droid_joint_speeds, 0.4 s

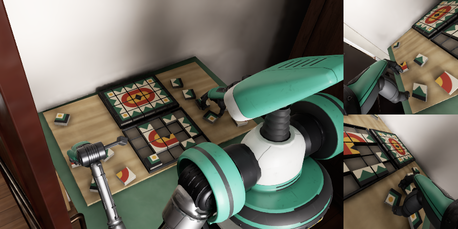R joints 34 54 -34 130 40 -73 31, 467 -152 56, 3 0 -100, 92 38 3, 57, tips 15 10 124, 24 82 125, 6 83 125, -10 40 66, -21 39 59. L joints 0 36 35 131 48 -93 3, 415 400 110, 0 -1 -100, -100 -2 0, 58, tips 15 -10 124, 24 -83 125, 6 -83 126, -10 -40 66, -21 -39 60. Torso joints 183. Base. Camera -258 570 1070, 56 -40 -72, -52 -85 7

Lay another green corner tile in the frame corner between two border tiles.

[-0.03, 0.00, -0.01, -0.02, -0.03, 0.04, 0.00, 0.40, 0.000, 0.000, 0.000, 0.000, 0.000, 0.000, 0.000, 0.000, 0.000, 0.000, 0.000, 0.000, 0.000, 0.000, 0.000, 0.00, 0.00, 0.00, 0.00, 0.00, 0.00, 0.00, 0.39, 0.000, 0.000, 0.000, 0.000, 0.000, 0.000, 0.000, 0.000, 0.000, 0.000, 0.000, 0.000, 0.000, 0.000, 0.000, 0.000, 0.000, 0.000, 0.000]
